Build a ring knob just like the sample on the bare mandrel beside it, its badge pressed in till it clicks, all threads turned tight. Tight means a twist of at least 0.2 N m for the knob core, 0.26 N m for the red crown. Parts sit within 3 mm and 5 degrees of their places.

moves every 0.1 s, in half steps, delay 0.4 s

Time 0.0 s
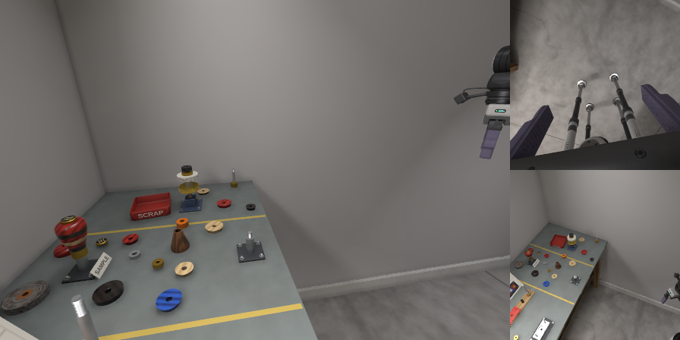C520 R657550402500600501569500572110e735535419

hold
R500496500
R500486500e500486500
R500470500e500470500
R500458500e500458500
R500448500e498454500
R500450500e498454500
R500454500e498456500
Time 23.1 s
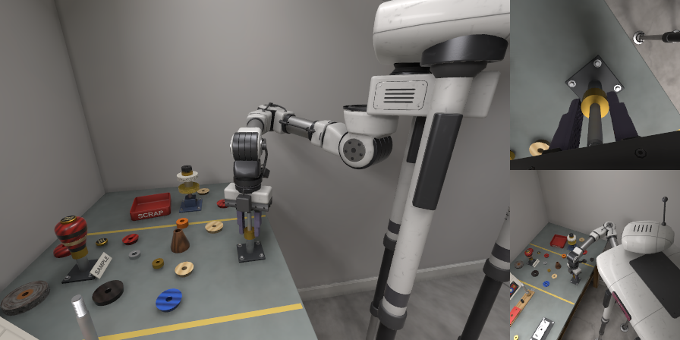C520 R496595378500600500595500468031e513530467

R500500500500556500500
R500500500500540502500
R500500500502536502500
R500500500500536500500
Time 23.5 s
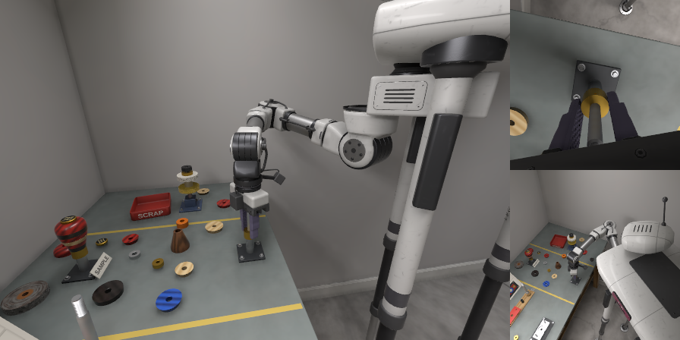C520 R496595378500600500550500413031e514527466

R500500500500538500500e500500500
R500500500502558500500
R500500500500586500500
R500500500500604500500
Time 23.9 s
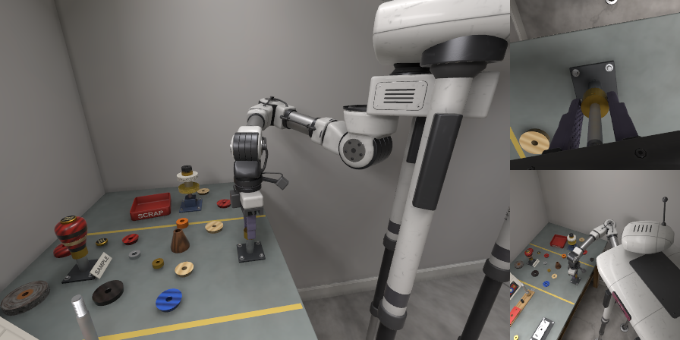C520 R496595378499600500521500402031e514525466

R500500500500608500500
R500500500500608500500e503480494
R500500500502606500500
R500500500500596500500
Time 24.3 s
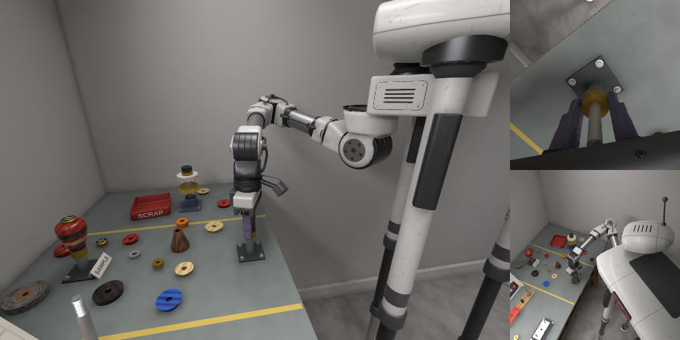C520 R496595378500600500471500404031e514523466

R500500500500582500500e503486496
R500500500500554500500
hold
hold
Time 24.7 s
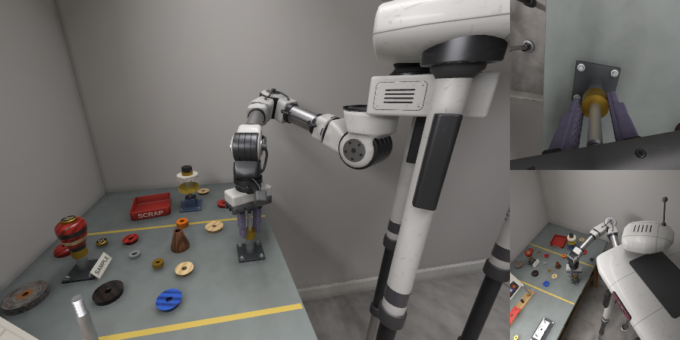C520 R496595378499600500412500453031e515518465

hold
R500500500500500500510
R500500500500500500508
hold
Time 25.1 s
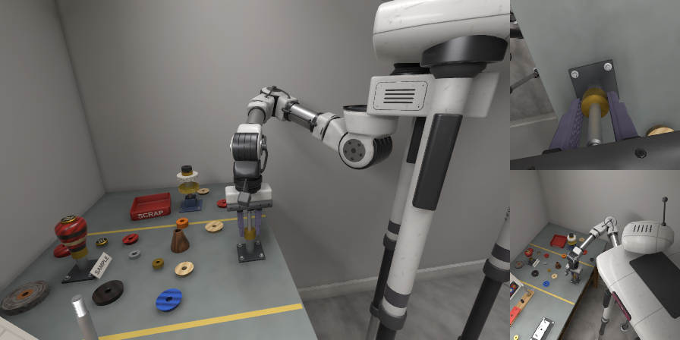C520 R496595378500600500402500482031e515516464

hold
R500500500500488500500
R500500500500460500500
R500500500500430500500
R500500500500410500500
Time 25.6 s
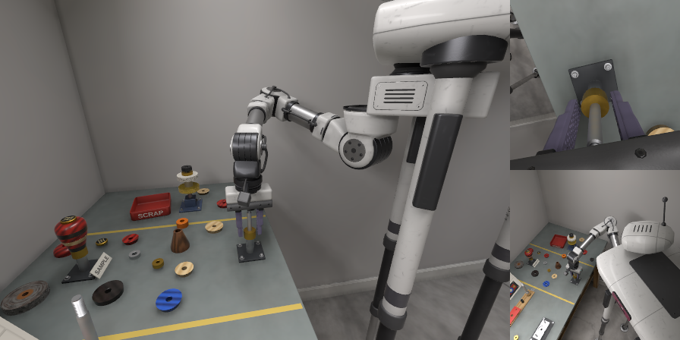C520 R496595378500600500402500483039e515516464

R500500502500398500500
R500500500500392500500
R500500500500392500500
R500500500500392500500
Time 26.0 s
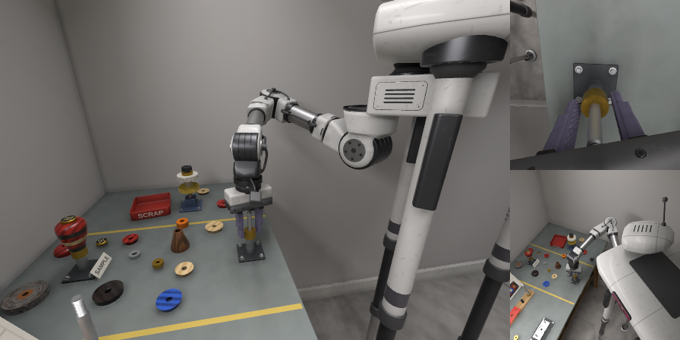C520 R496595378500600500414500449039e515517465

R500500500500392500500
R500500500500392500500e495526503
R500500500500392500500
R500500502500394500500
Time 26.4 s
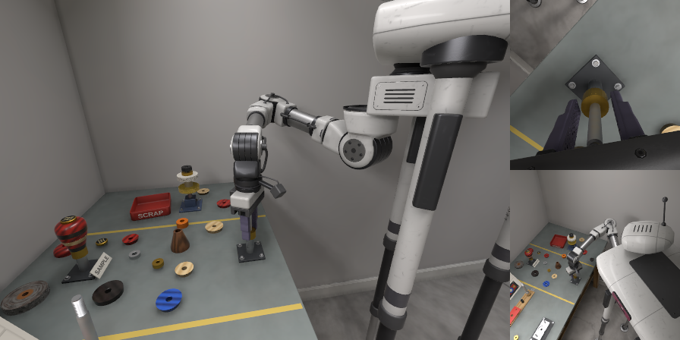C520 R496595378500600500475500403039e515522466

R500500500500394500500
R500500500500392500500
R500500500500392500500
R500500500500392500500
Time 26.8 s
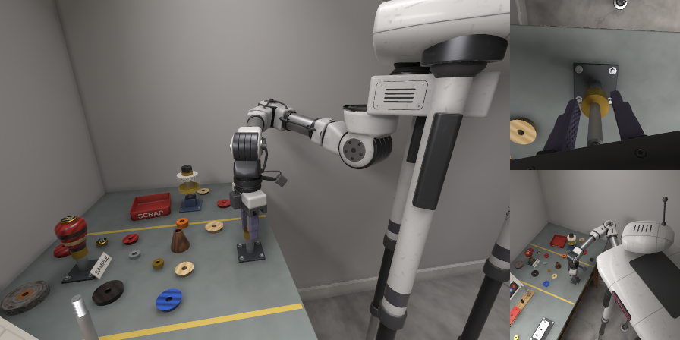C520 R496595378499600500552500415039e514527466

R500500500500392500500
R500500500500392498500
R500500500500392498500
R500500500500392500500
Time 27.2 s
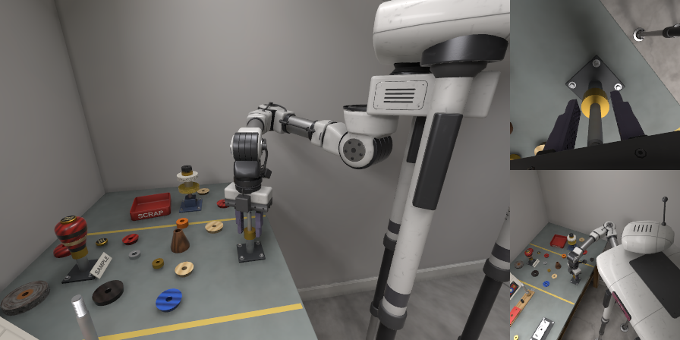C520 R496595378499600500597501477039e514530467

R500500500500392500500e496520497
R500502500500392500500
R500502500500398500500
R500500502500410500500
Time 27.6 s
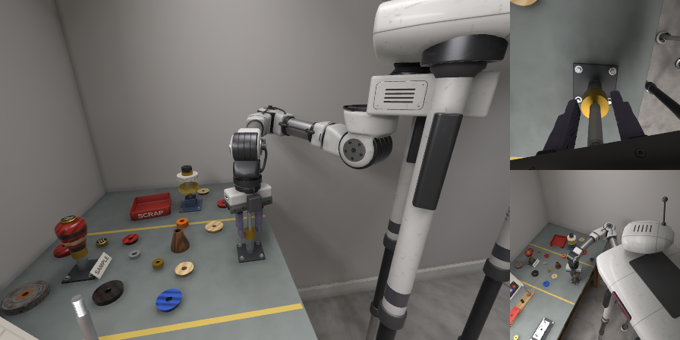C520 R496595378500600500584500554039e513533467

R500500500500432500500
R500500500500464500500
hold
hold
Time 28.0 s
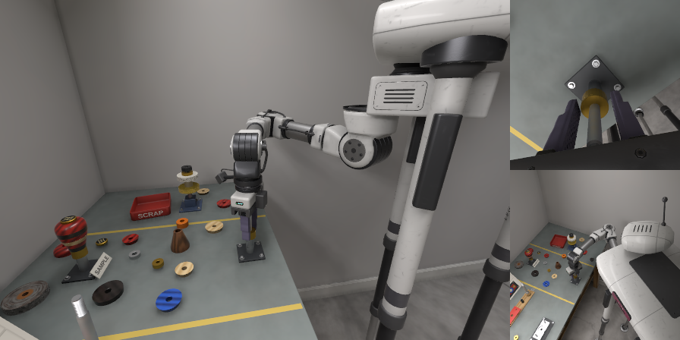C520 R496595378499600500516500599039e513537467

R500500500500500500480
hold
hold
hold
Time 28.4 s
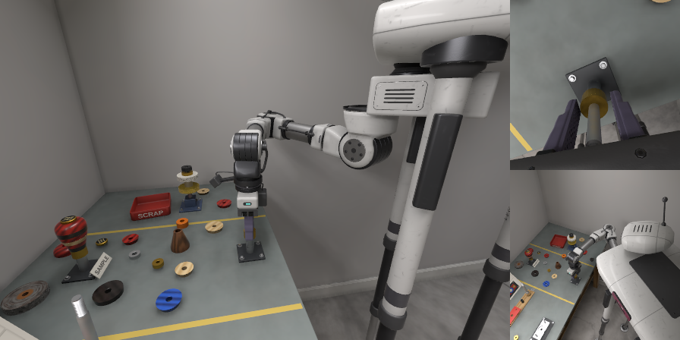C520 R496595378499600500500500600039e513537467

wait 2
R500500502500512500500
R500500502500542500500
R500500502500570500500
R500500502500592500500
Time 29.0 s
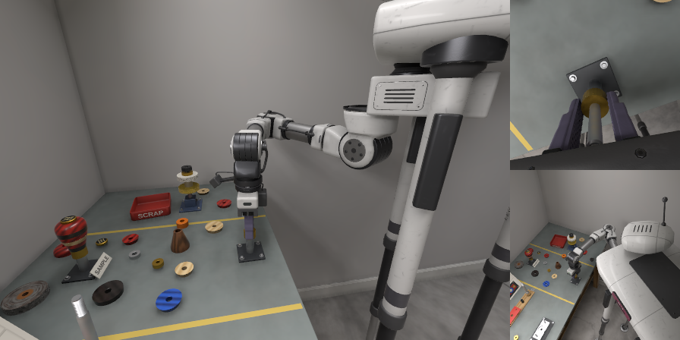C520 R496595378499600500500500600031e513537467

R500500502500604500500e502490500
R500500502500608500500
R500500500500610500500
R500500500500610500500
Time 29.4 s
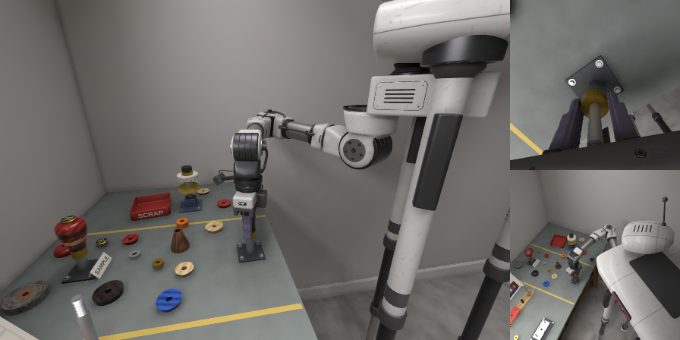C520 R496595378499600500527500596031e513536467

R500500500500608500500e500492498
R500500500500608500500
R500500500500608500500
R500500500502608500500
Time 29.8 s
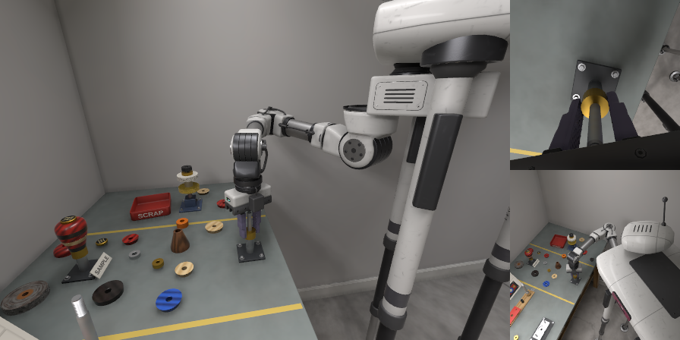C520 R496595378499600500587500550031e513533467

R500500500502608500500
R500500500500608500500
R500500500500608502500e502488498
R500500500500608502500
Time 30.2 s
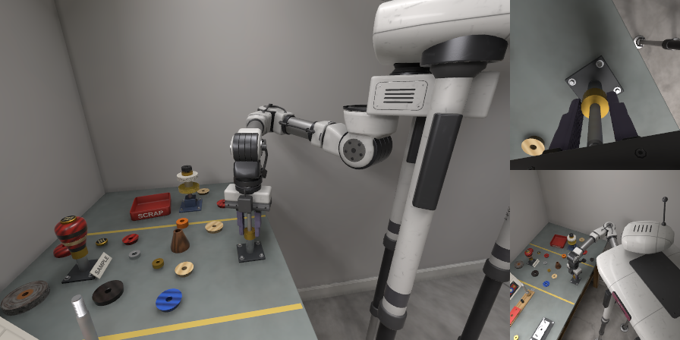C520 R496595378500600500593500463031e513530467

R500500500500608500500
R500500500502608500500
R500500500502608500500
R500500500500608500500e503482496
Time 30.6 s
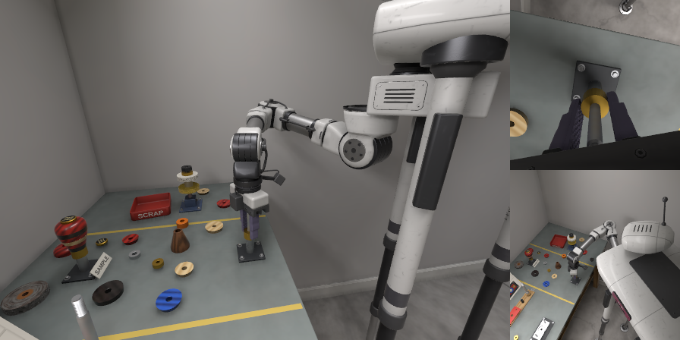C520 R496595378500600500548500412031e514527466

R500500500500596500500
R500500500502570500500
R500500500502548500500
R500500500500538500500
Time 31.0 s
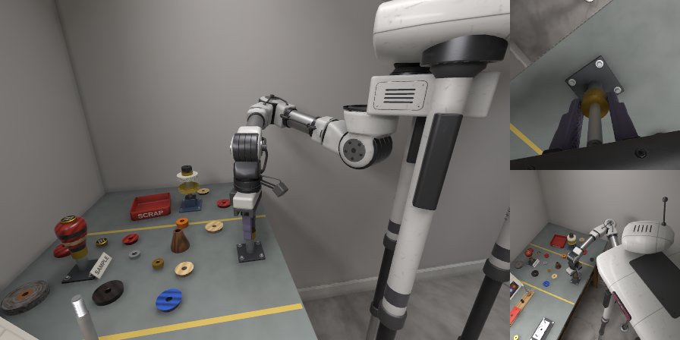C520 R496596378500600500471500404031e514522466

R500500500500534500500
R500500500500534500500e500498498
R500500500500542500500
R500500500500556500500
